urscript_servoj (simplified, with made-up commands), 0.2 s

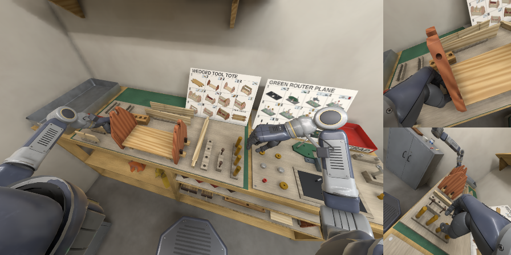R joints 54 49 -48 95 91 -105 -57, 424 -195 173, 0 18 -98, 4 98 18, 11, tips 15 29 124, 15 66 125, 7 43 74, -10 40 66, -21 39 59. L joints 85 71 -85 72 97 -63 -17, 477 463 84, -9 -31 -95, -100 6 7, 0, tips 15 -36 124, 16 -56 125, 7 -45 63, -10 -43 57, -21 -41 51. Torso joints 625. Base. Head 9 49. Camera 111 13 624, 65 10 -75, 15 -99 0
right: servoj([0.9494, 0.8569, -0.8419, 1.6543, 1.5855, -1.8320, -1.0024])
right: rq_move(226)
right: set_thumb([0.015, 0.029, 0.124])
right: set_index([0.015, 0.066, 0.125])
right: set_middle([0.007, 0.043, 0.074])
right: set_ring([-0.010, 0.040, 0.066])
right: set_little([-0.021, 0.039, 0.059])
left: servoj([1.4857, 1.2321, -1.4765, 1.2538, 1.6895, -1.0911, -0.3038])
left: rq_move(255)
left: set_thumb([0.015, -0.036, 0.124])
left: set_index([0.016, -0.056, 0.125])
left: set_middle([0.007, -0.045, 0.063])
left: set_ring([-0.010, -0.043, 0.057])
left: set_little([-0.021, -0.041, 0.051])
set_torso([0.625])
set_base([0.000, 0.000, 0.0000])
set_head([0.1513, 0.8496])

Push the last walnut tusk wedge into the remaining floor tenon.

right: rq_move(225)
right: set_thumb([0.015, 0.028, 0.124])
right: set_index([0.014, 0.066, 0.125])
left: servoj([1.4843, 1.2286, -1.4768, 1.2491, 1.6885, -1.0902, -0.3084])
left: set_thumb([0.018, -0.059, 0.115])
left: set_index([0.020, -0.034, 0.115])
left: set_ring([-0.010, -0.043, 0.056])
set_base([0.000, 0.000, -0.0002])
